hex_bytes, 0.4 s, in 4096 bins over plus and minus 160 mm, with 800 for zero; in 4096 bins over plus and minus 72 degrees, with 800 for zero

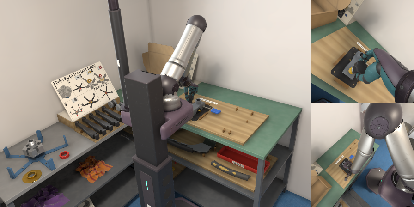R 142 915 1666, -1 100 0, 56 0 83, 42, tips 14 18 124, 24 74 125, 6 75 125, -10 43 56, -22 42 50. Base. Camera 1853, -5 49 87, 100 9 0

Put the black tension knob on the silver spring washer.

7FC7FF80C7FE804D12B828008008007F88118017FA80F801800800800800800800800800800
